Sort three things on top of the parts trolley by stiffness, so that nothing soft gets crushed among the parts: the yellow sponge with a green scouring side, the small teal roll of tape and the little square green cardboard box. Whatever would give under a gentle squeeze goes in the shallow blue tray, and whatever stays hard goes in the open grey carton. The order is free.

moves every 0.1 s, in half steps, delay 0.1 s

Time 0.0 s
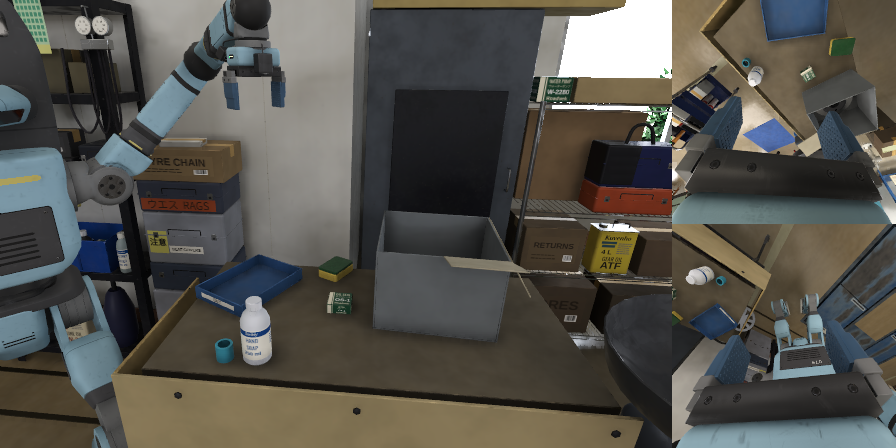C521 R380509375500600500421500438094e285488391 L460518470500600500578500562094e410495554

hold
R500494500 L500494500
R500482500e500482500 L500482500e500482500
R500466500e500464500 L500466500e500464500
R498454500e500456500 L498454500e500456500
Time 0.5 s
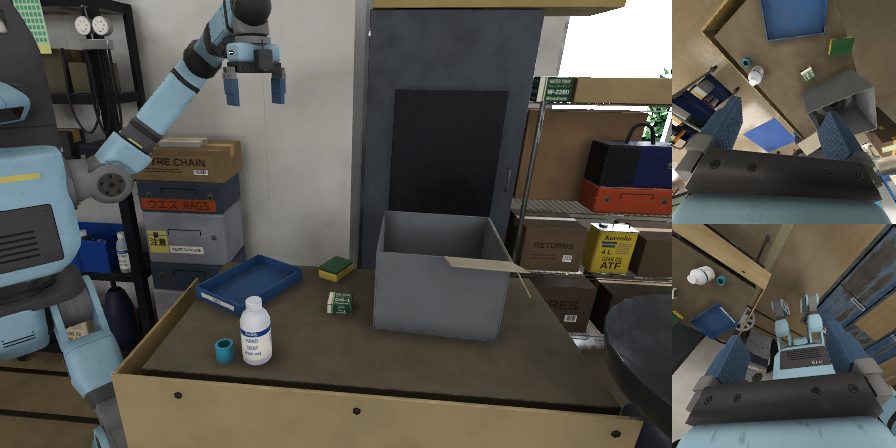C521 R381505375500600500421500438094e285484392 L460514470500600500578500562094e410491554

R498448500e504460502 L498446500e498456498
R500454500e502460500 L500454500e500458498
R502460500e500460500 L502462500e500460500
R502462500e500460500 L502462500e500460500
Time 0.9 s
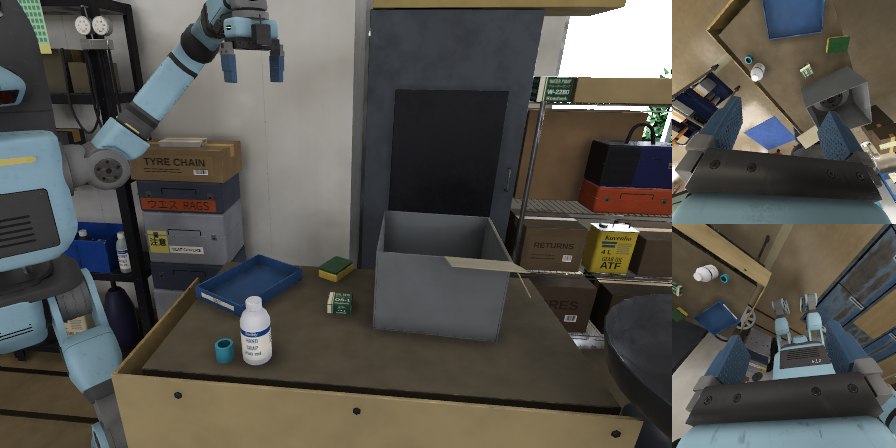C521 R380494375500600500421500438094e285475392 L460504470500600500578500562094e410481553

R500464500e498460500 L500464500e500462502
R498476500e494460498 L498476500e502466504
R500490500e496478498 L500490500
hold
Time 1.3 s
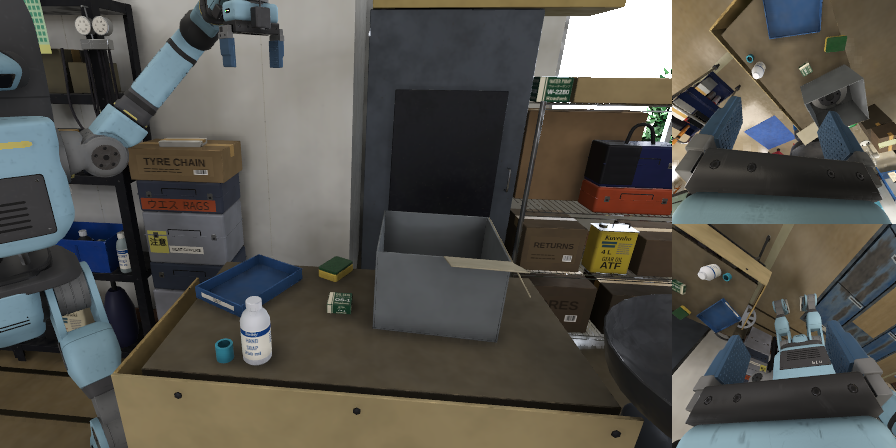C521 R380489375500600500421500438094e285467391 L460498470500600500578500562094e410474554

hold
hold
hold
L506518510500502500496
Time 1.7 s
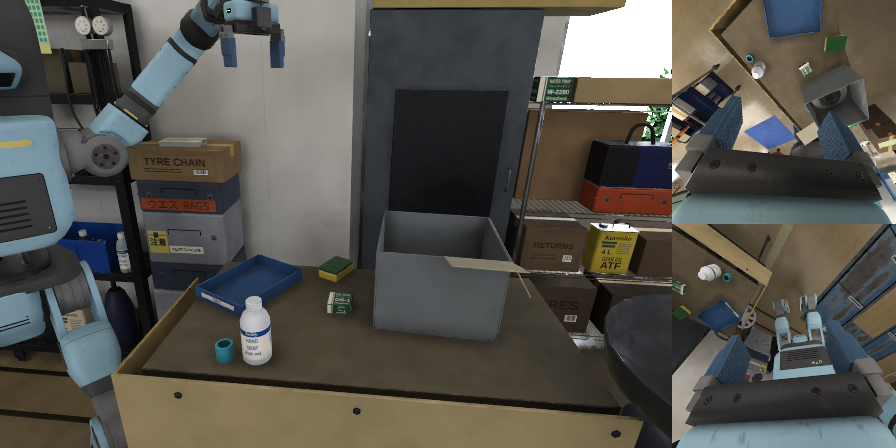C521 R381489375500600500421500438094e285468392 L460498470500600500578500562094e410475554

L516544520500506500500
L528566530500514500500
L537580539500522500500
L539588541500526500500
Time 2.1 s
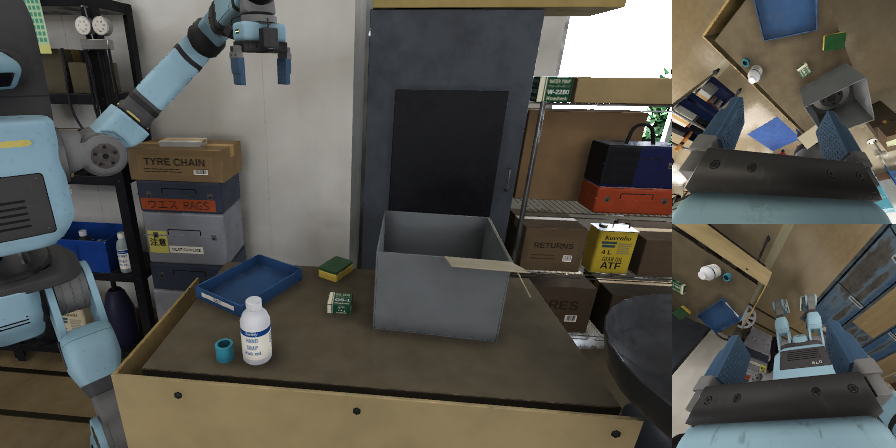C521 R381489375500600500421500438094e285468392 L465512476500600500585500553090e415483561

L537590541500530500500
L535592540500530500500
R498500500 L537592543500530500500e525566538
L539594543500530500500e522566536
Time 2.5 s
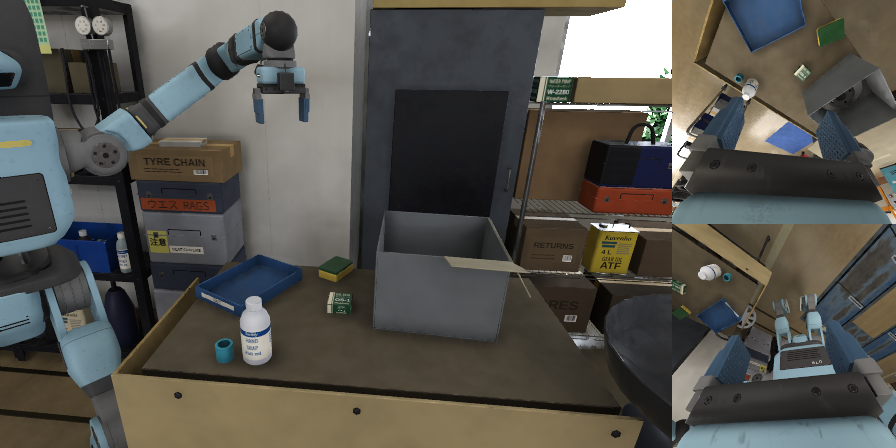C521 R380489375500600500421500438094e285468391 L474532485500600500595500533090e422498570

L539592543500530500500
L537592543500530500500
L537592541500530500500
L537594541502530500500
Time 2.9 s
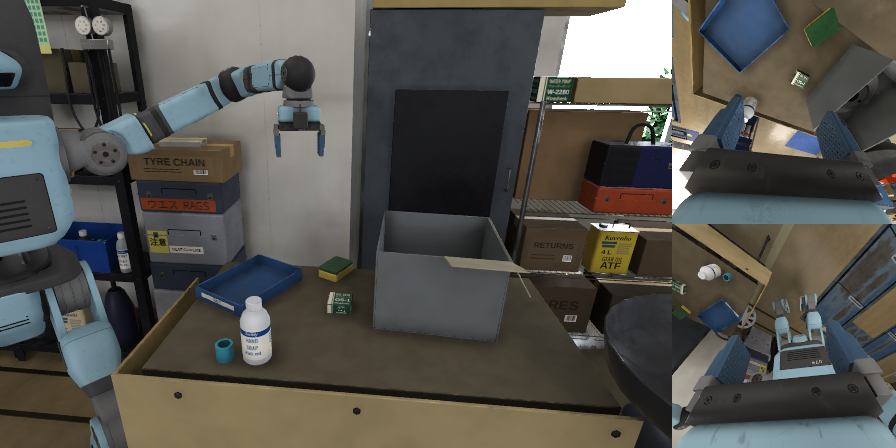C521 R380489375500600500421500438094e285468392 L482553495499600499600501510090e427515578

L539592543502530498500
L539592543500530498500e508570522
L537592543500530500500e504554516
L537594543500530500500e500542514
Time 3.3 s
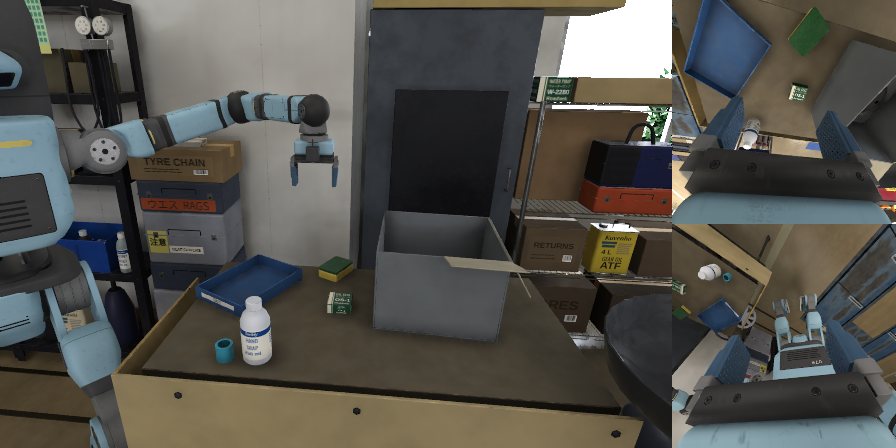C521 R380489375500600500421500438094e285468391 L491574504500600499599500486090e428530582

L537594543500530500500e500526508
L539592543502530498500e502516502
L539590543502530498500
L537592543500530500500
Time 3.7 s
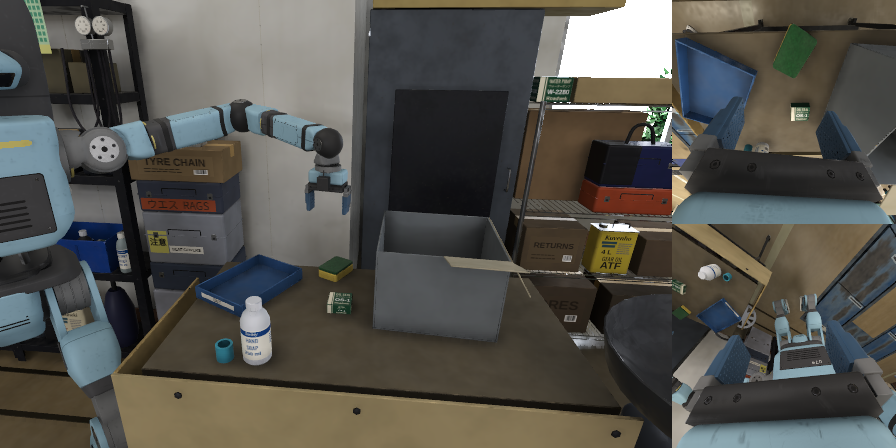C521 R380489375500600500421500438094e285468392 L499594514500600500593500463090e429536583

L537592541500530500500
L537586539500528498500
L534580536500522498500
L526564530500514500500
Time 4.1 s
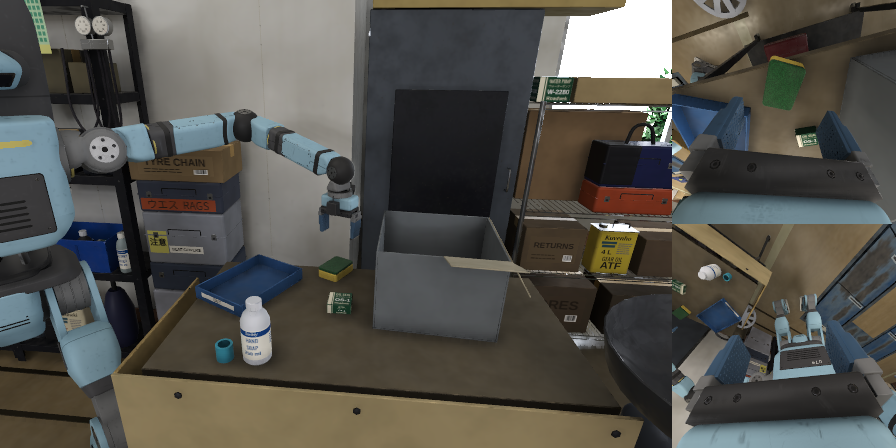C521 R380489375500600500421500438094e285468392 L507614522500600500583500445090e431544582

L518546522500508500500
L512522510
L504506502
hold
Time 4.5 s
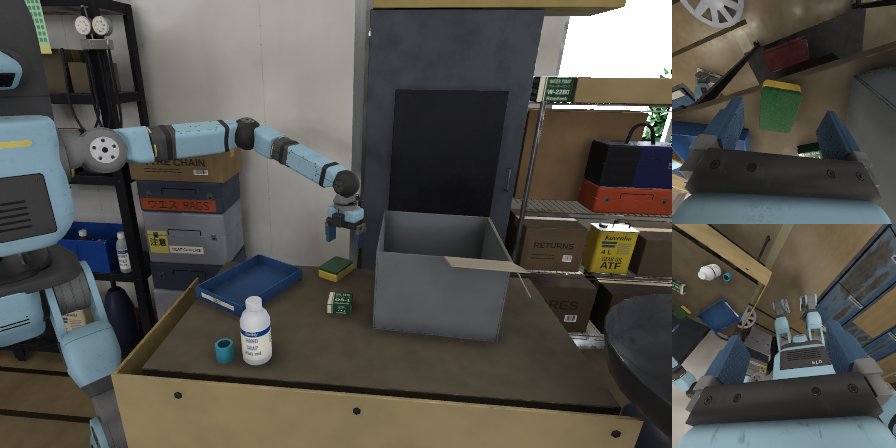C521 R380489375500600500421500438094e285468392 L510620525500600500581500442090e431548582

hold
L492510490
L484524480
L478538472
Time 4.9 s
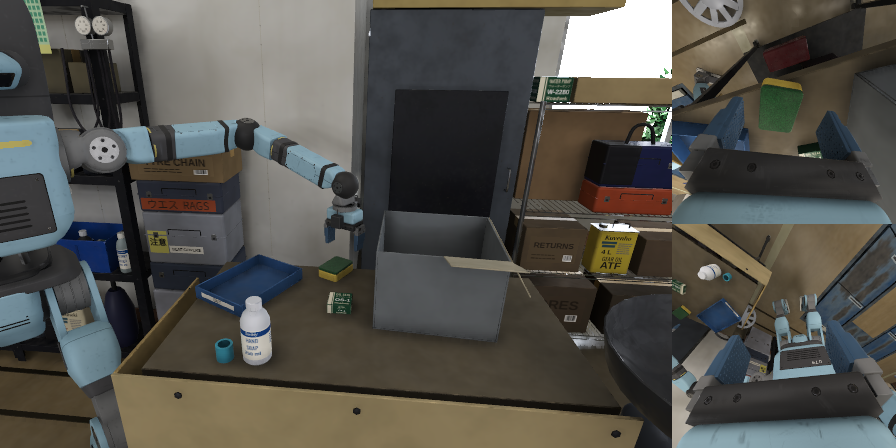C521 R380489375500600500421500438094e285468392 L508623523500600500581500442090e432550582

L476548470
L482554476
L488554484
L494544492502502500500
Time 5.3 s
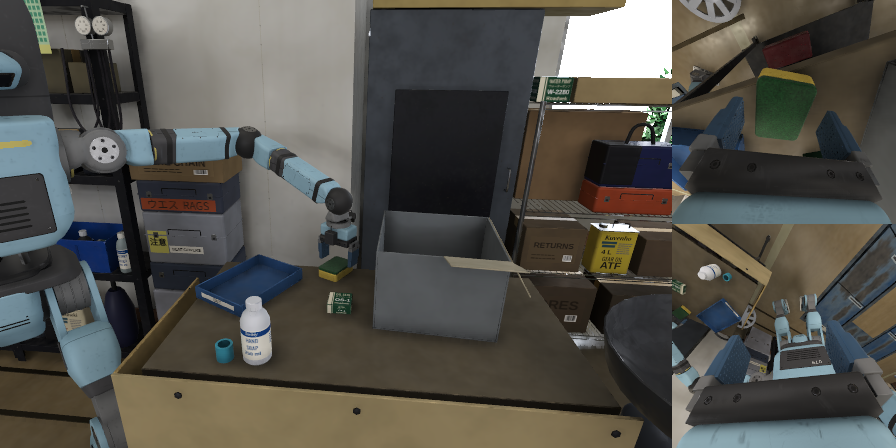C521 R380489375500600500421500438094e285468392 L504634518500600500581500442090e432557580

L498532498
L498516500
L498504500
L500500500
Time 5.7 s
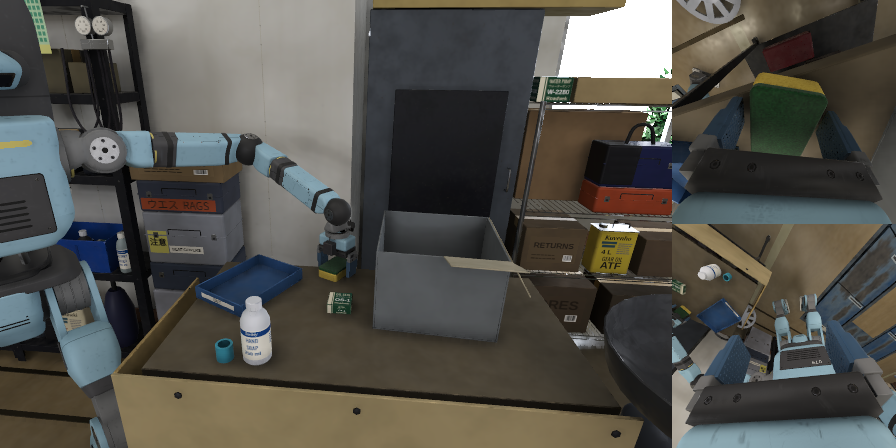C521 R380489375500600500421500438094e285468392 L504638517500600501581500441090e433560580

hold
L502500500500500500465
hold
hold
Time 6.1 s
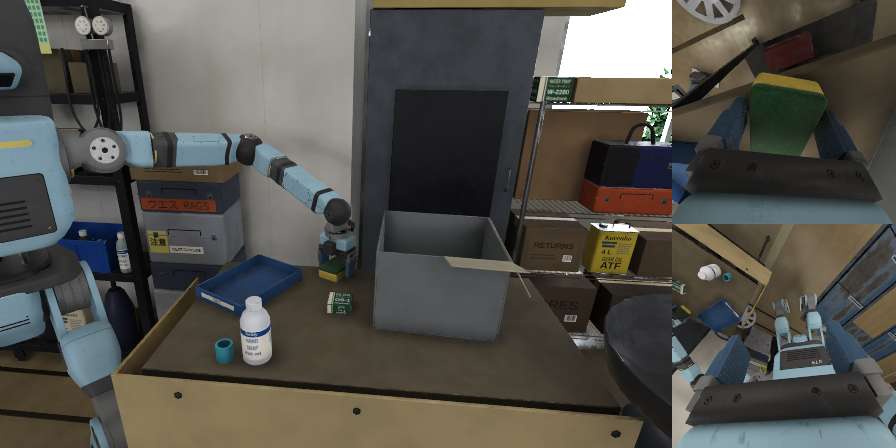C521 R380489375500600500421500438094e285468392 L504638517500600501581500441062e433561579

hold
hold
hold
L498478500
L496454500
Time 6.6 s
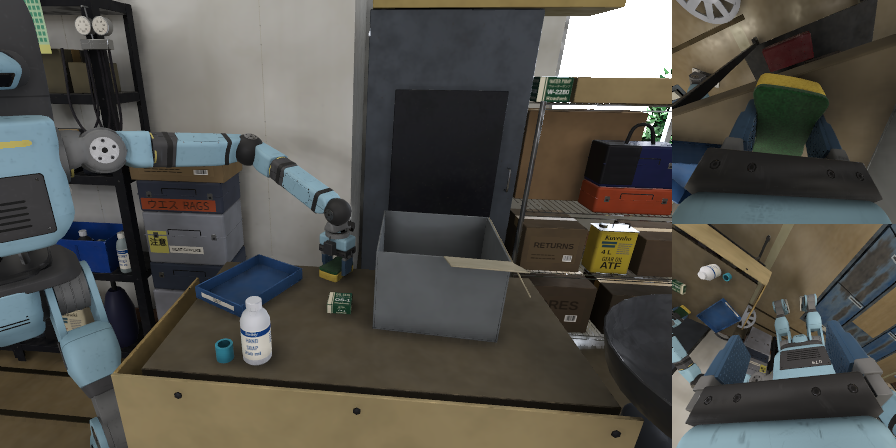C521 R380489375500600500421500438094e285468392 L504638517500600501581501441056e432559580

L484432496500506500500
L468420490498514500500
L446424485498518500500
L424440479500520500500
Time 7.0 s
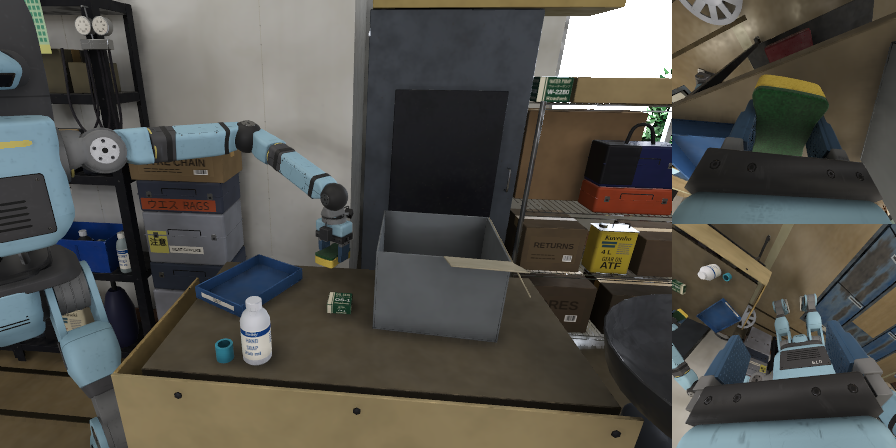C521 R380489375500600500421500438094e285468392 L499623516501600500577500436056e430542582

L408460475500522500500
L402476473500522502500
L400490473500522502500
L398502473498522502500
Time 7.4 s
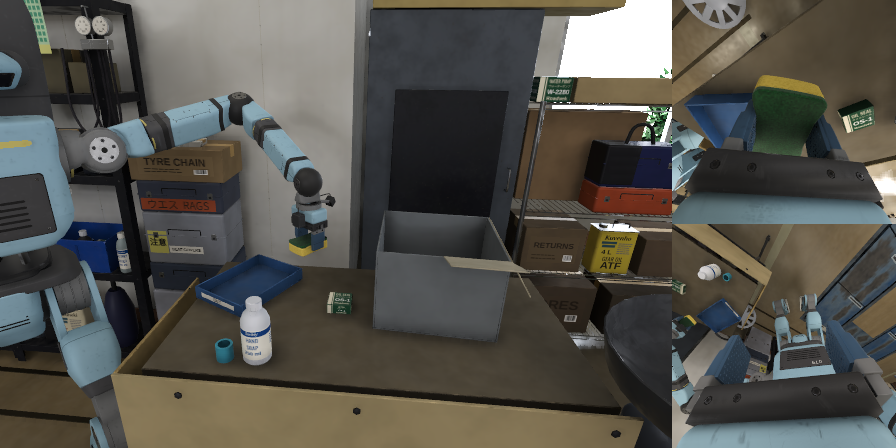C521 R380489375500600500421500438094e285468392 L479615510501600501565500424056e426525584

L398516473498520502500
L404528473500520502500
L414550477500522502500
L432566479500520500500
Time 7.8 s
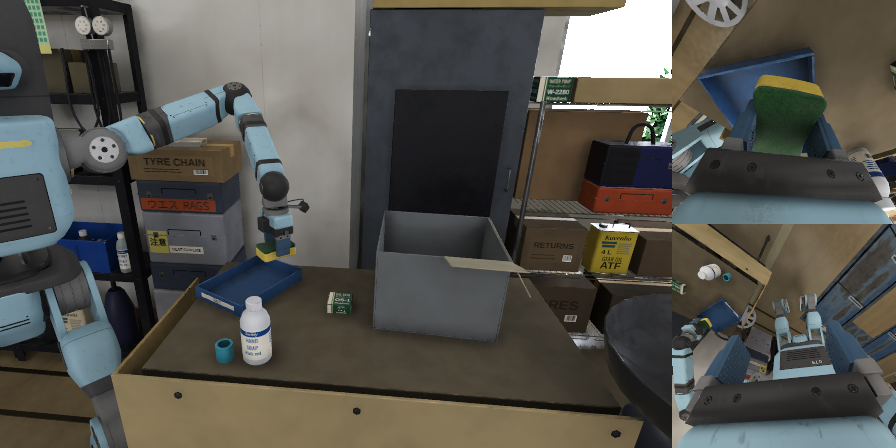C521 R380489375500600500421500438094e285468392 L458619504500600500552500415056e425523584

L456570487500514500500
R502500500 L478566494498508502500
L490550498498504502500
L496534500500502500500
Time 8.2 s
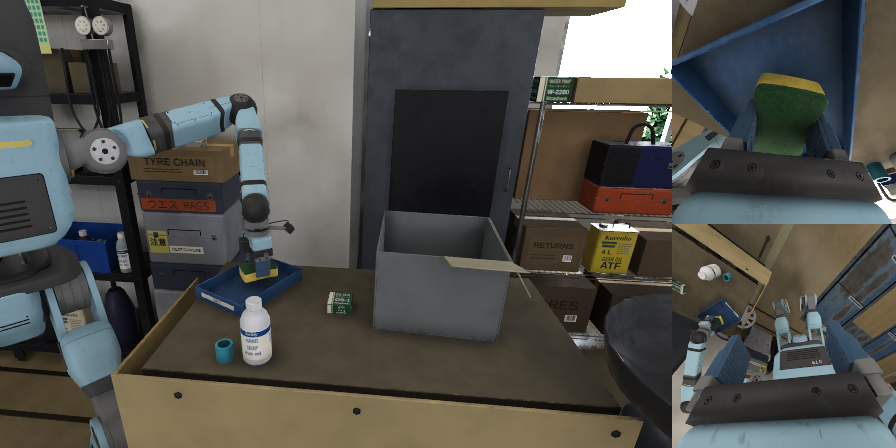C521 R381489375500600500421500438094e285468392 L449634502500600499544500410056e429533583

L500516500
hold
hold
L500500500500500500523
hold
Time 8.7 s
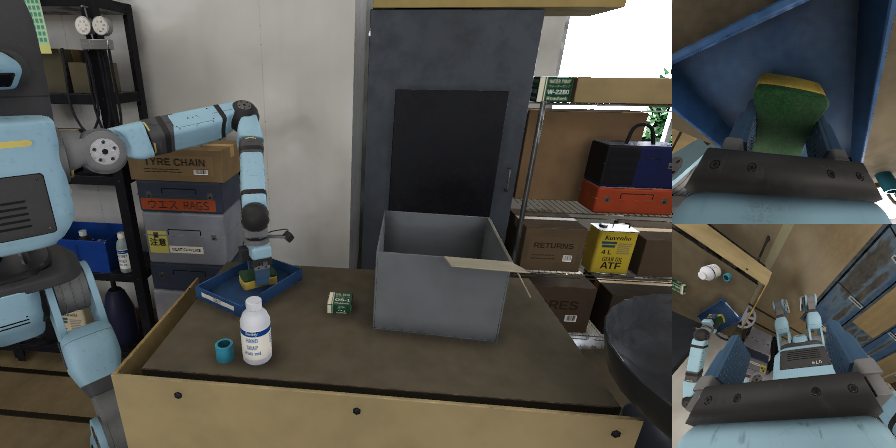C521 R380489375500600500421500438094e285468392 L449637502500600500543500410056e429535583

hold
hold
hold
hold
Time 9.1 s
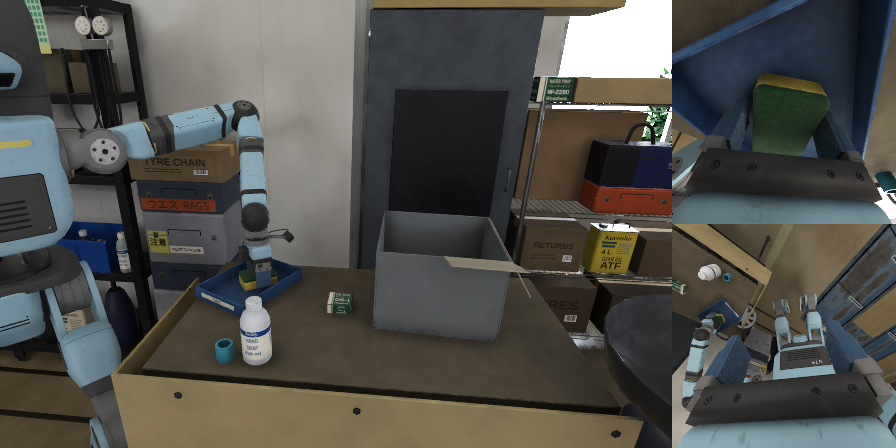C521 R380489375500600500421500438094e285468392 L449637502500600500543500410079e429535583

L500496500
L500480500
L504458498500502498500
L518440490502508496500
L534432482504514492505
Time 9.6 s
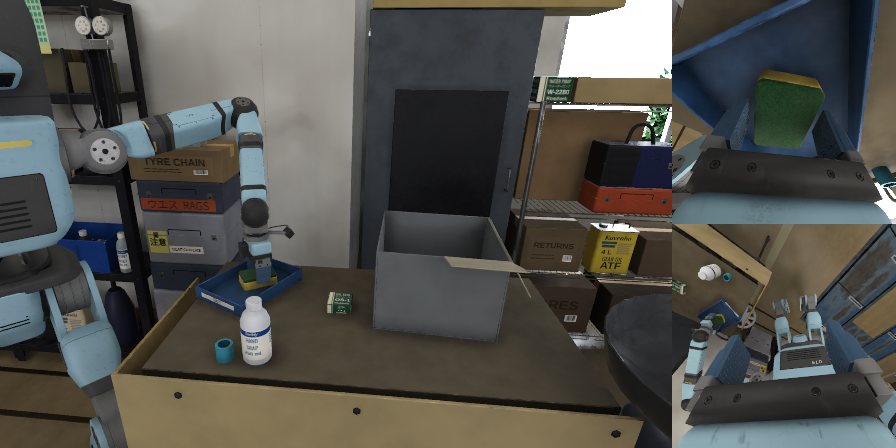C521 R381489375500600500421500438094e285468392 L450631502501600500542500409079e428530583

L558444469504520488500
L579460459504524486500
L591478453504526486500
L593488453504526484500
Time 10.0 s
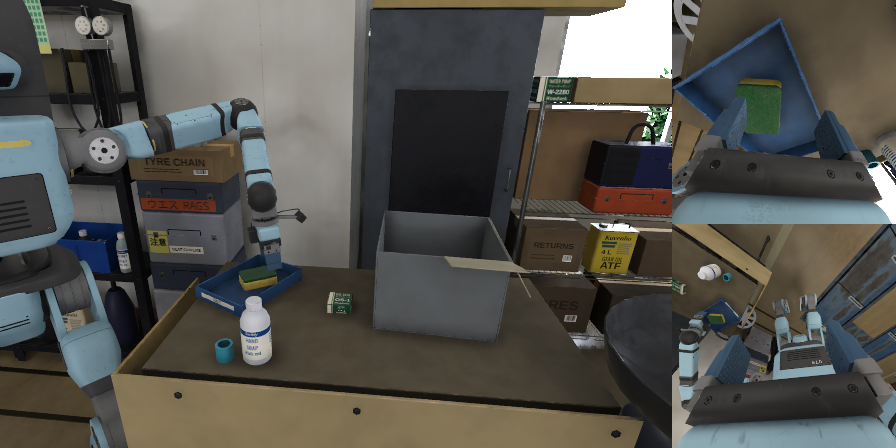C521 R380489375500600500421500438094e285468392 L464619494510599502527499404084e431543582

L593496451504524484500
L593498449502524482500
L593502449500524482500
L593500449500526482500
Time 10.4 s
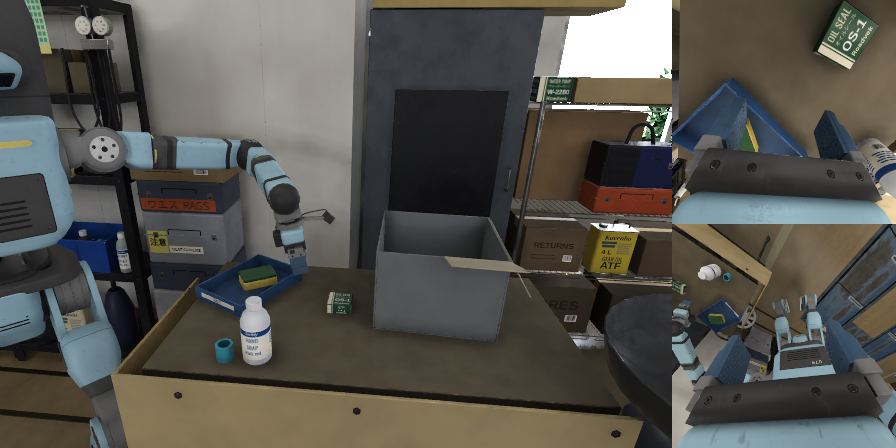C521 R381489375500600500421500438094e285468392 L484618484522598501508500400084e434574573

L587500449500524484500
L579500453500520484500
L562500465500516488500
L544500475500510492500
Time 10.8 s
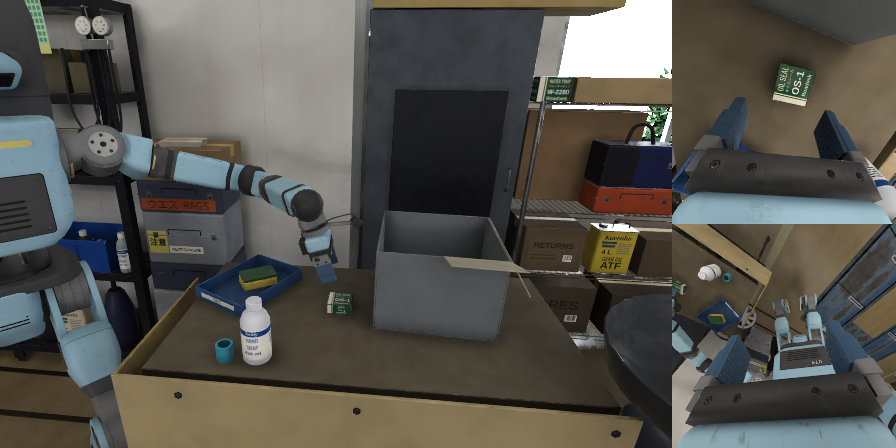C521 R381489375500600500421500438094e285468392 L503618474532595497491500400084e438585560

L522500486
L506502494
hold
L500500500
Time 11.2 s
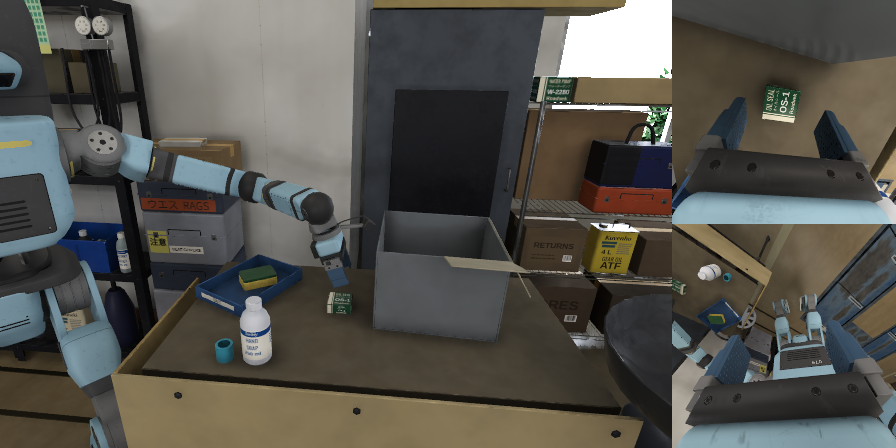C521 R380489375500600500421500438094e285468392 L507618471534594496489500401084e438586557

hold
Le506476506
Le510456512
Le510452512
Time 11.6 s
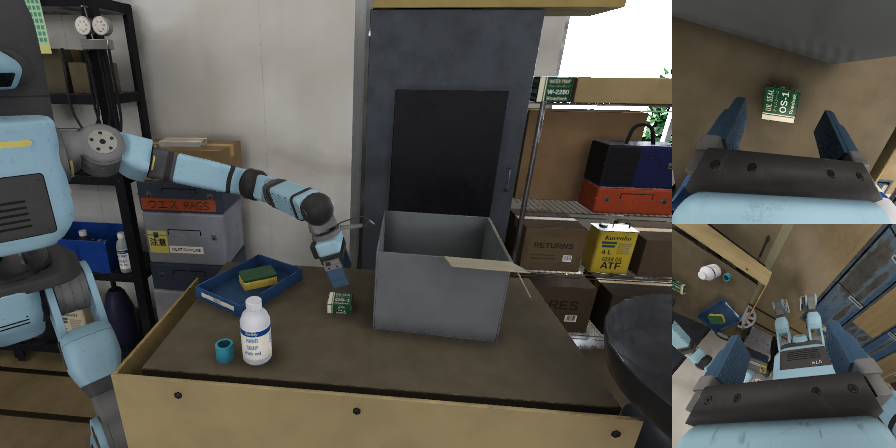C521 R381489375500600500421500438094e285468391 L507618471534594497489500401084e440581558

Le510456508
Le508458508
Le508462504
Le506464504
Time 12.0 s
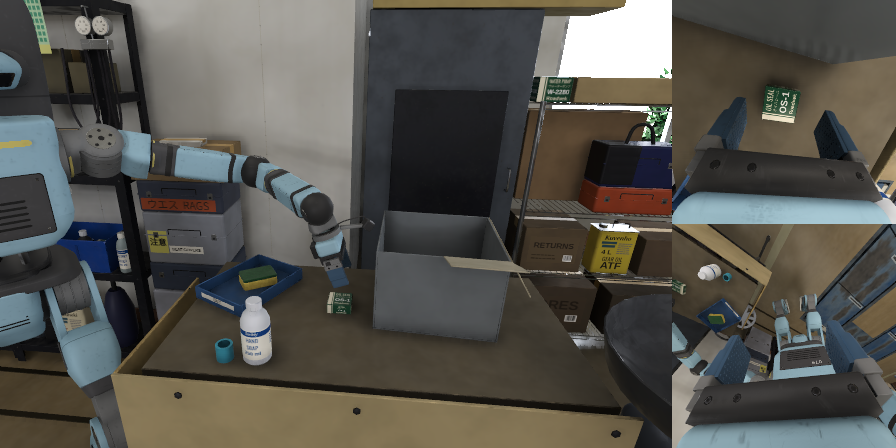C521 R380489375500600500421500438094e285468392 L507618471534594496489500401084e441572560

Le506466502
Le504466504
Le504468502
Le504472500
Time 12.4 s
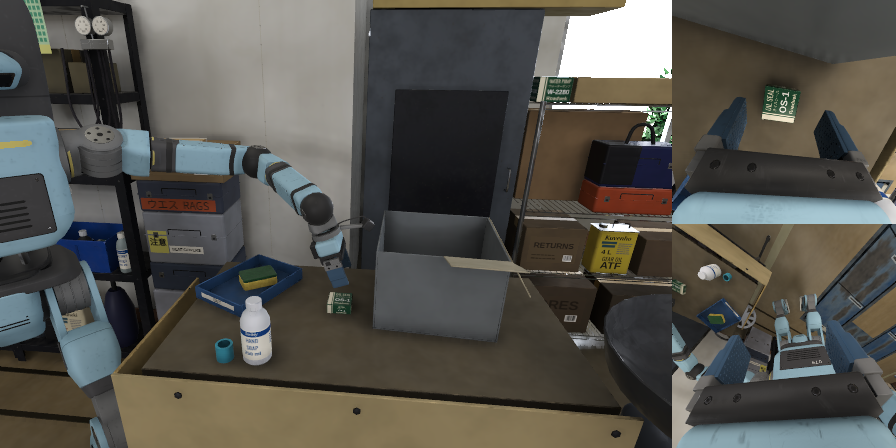C521 R380489375500600500421500438094e285468392 L507618471534594496489500401084e443565560

Le504474498
Le502478500
Le502478500
Le504476496
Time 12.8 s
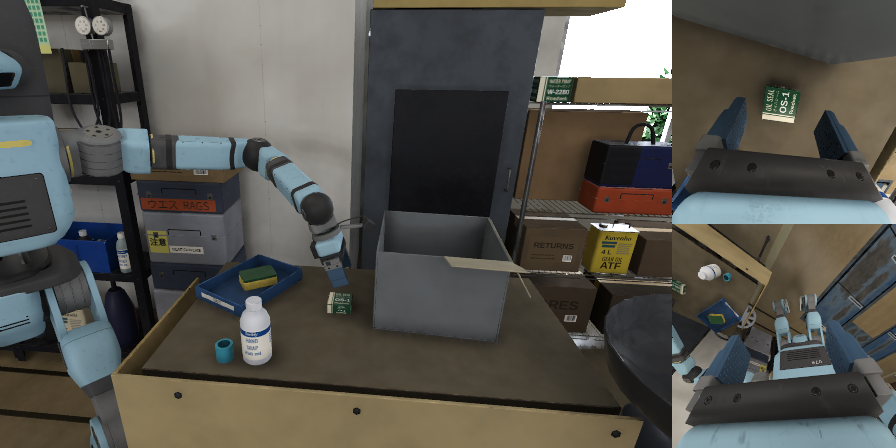C521 R380489375500600500421500438094e285468391 L507618471534594496489500401084e443560560

Le504472496
Le504474496
Le504476496
L500500500e500474498
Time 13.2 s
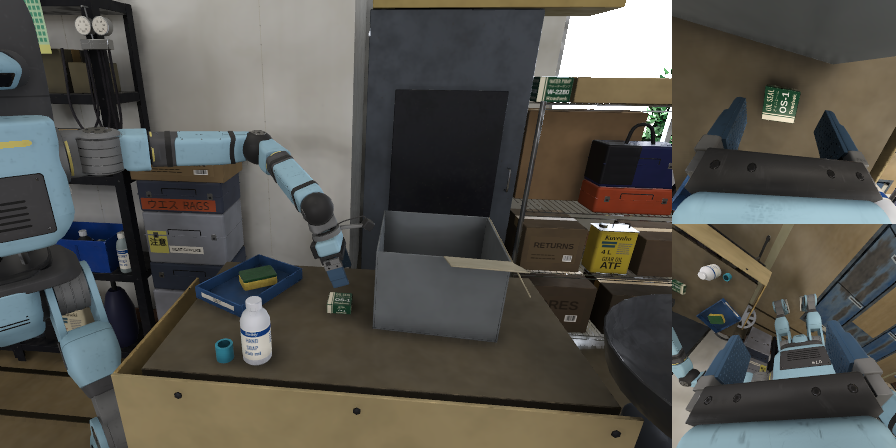C521 R380489375500600500421500438094e285468392 L507618471534594496489500401084e444554559

Re500498500 Le502474496
Le500476494
Le500474492
Le500472494
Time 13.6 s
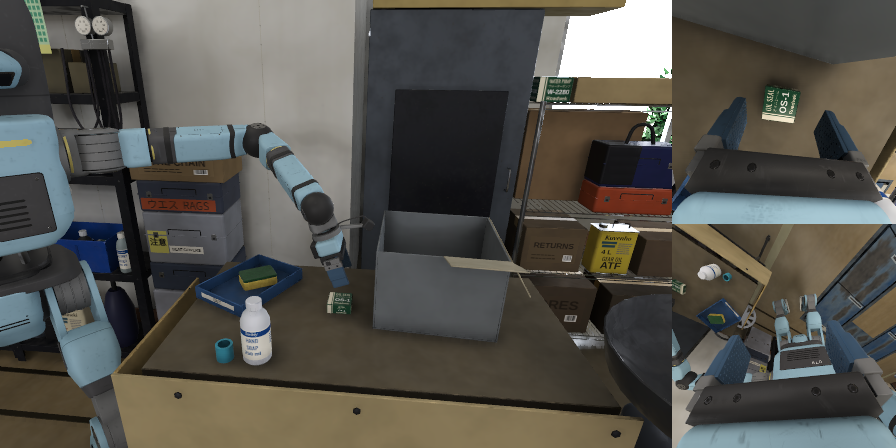C521 R380489375500600500421500438094e285467391 L507618471534594496489500401084e445548557

Le502472490
Le502468488
Le500464490
Le500470490
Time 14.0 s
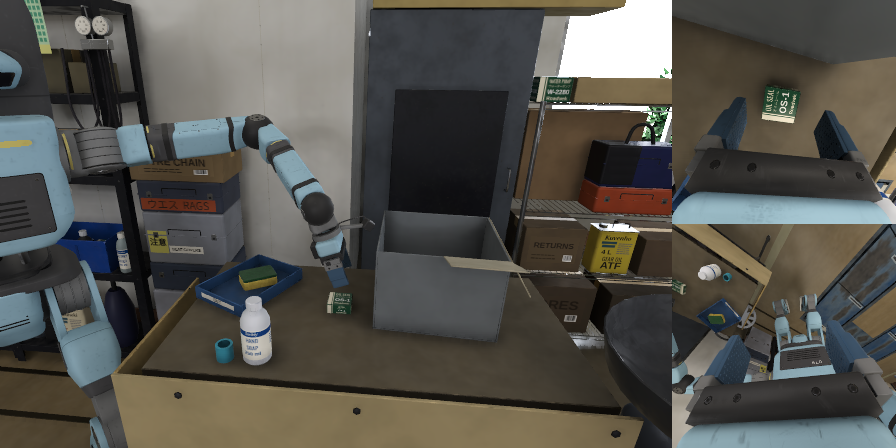C521 R381489375500600500421500438094e285468392 L507618471534594496489500401084e445541555

hold
hold
hold
L494522500
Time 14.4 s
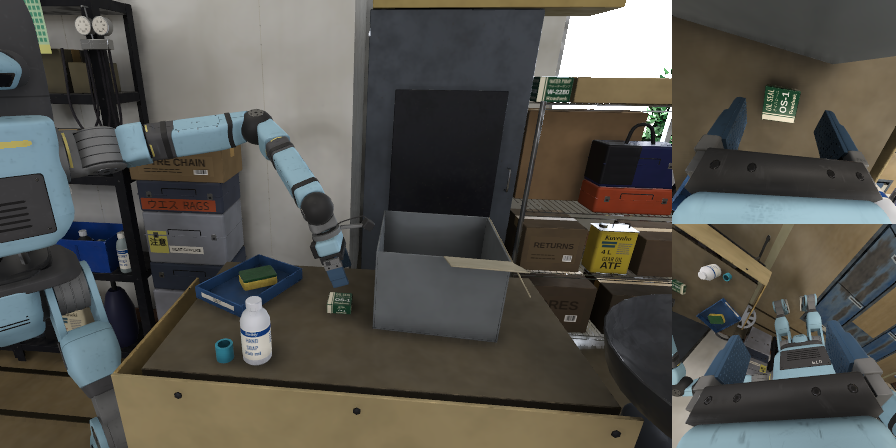C521 R381489375500600500421500438094e285468392 L507618471534594496489500401084e445539555

L486546500e502526502
L490566500e504538498
L498576500e506540490
L504562498498502500500e506534488
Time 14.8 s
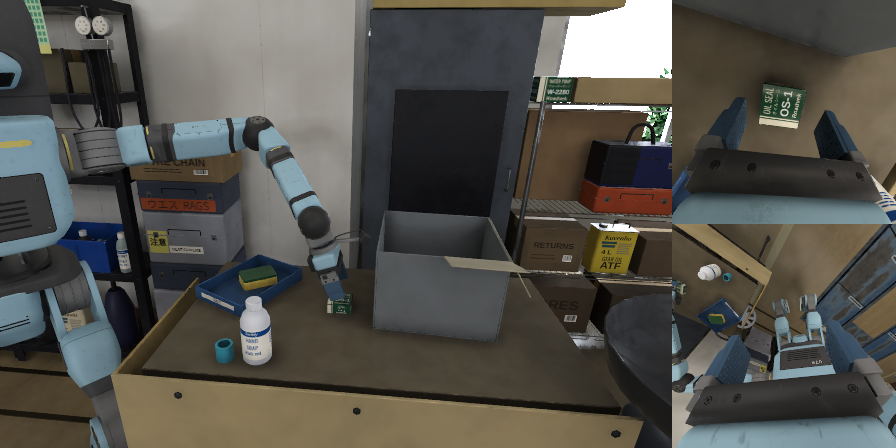C521 R380489375500600500421500438094e285468392 L505631471534594496489500401084e446546553

L508542498e504526492
L506520498
hold
hold
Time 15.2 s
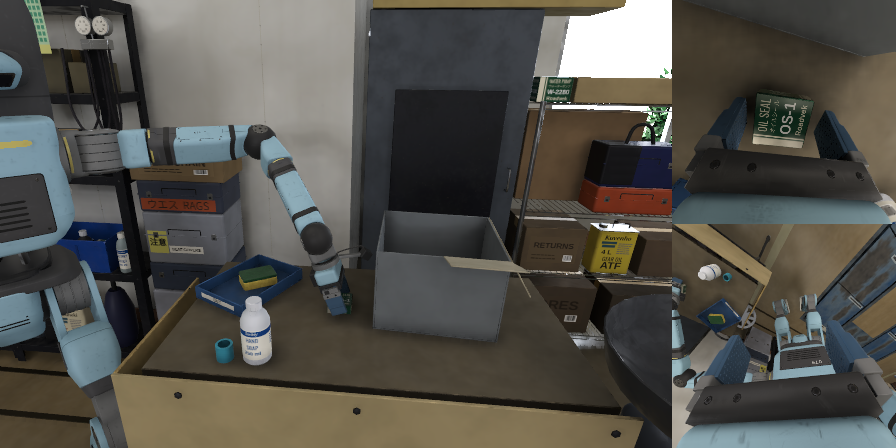C521 R380489375500600500421500438094e285468392 L506637471534594495488500401084e447550551

hold
L500500502500500500472
hold
L500500500
hold
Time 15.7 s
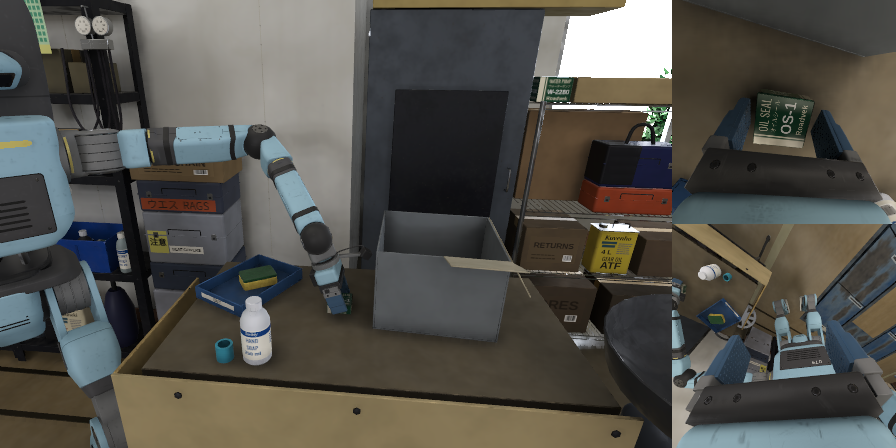C521 R380489375500600500421500438094e285468392 L506637471534594495488500401059e447550552

hold
hold
L496480504500500500496
L492456510
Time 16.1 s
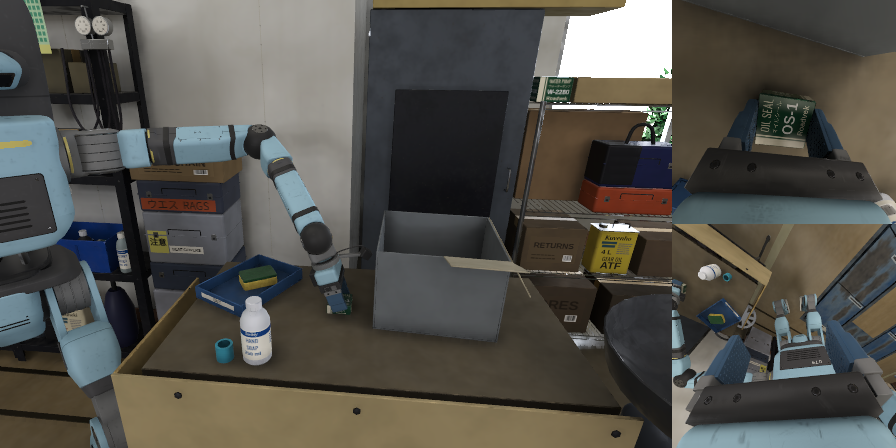C521 R381489375500600500421500438094e285468392 L506636471534594495488500401059e446549553

L488430518
L486412520
L494400516500496500500
L504396510500490502500
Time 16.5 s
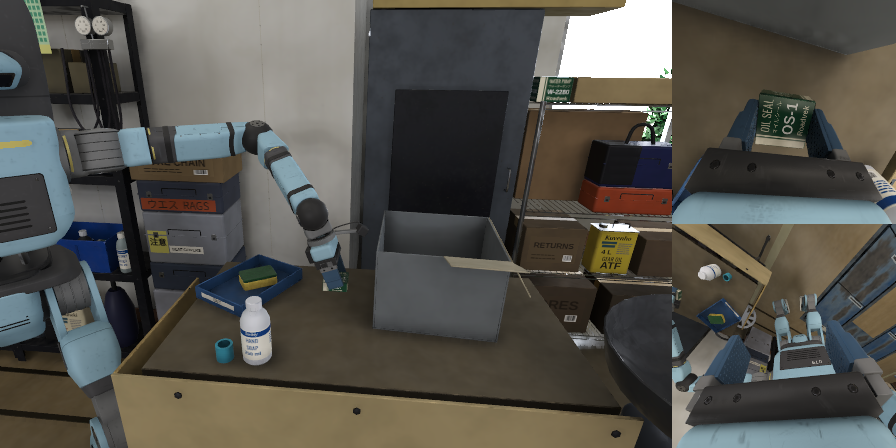C521 R380489375500600500421500438094e285468392 L504617475534594495489499401059e443548562

L516396506502488502500e496480506
L524398502502486500500e500474496
L536400498500486500500
L548408497500486500500
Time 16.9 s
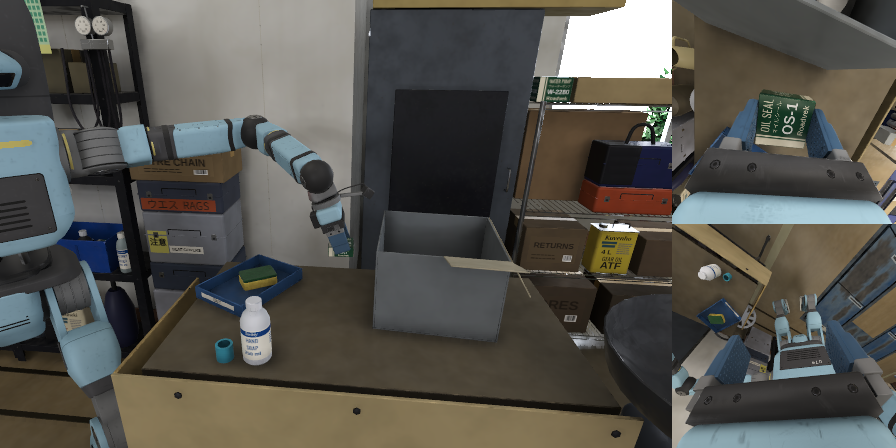C521 R380489375500600500421500438094e285468392 L509595476534594499499500400059e442543562

L566420495500486500500
L580438495502486500500
L594458495502486498500
L602478495500486498500
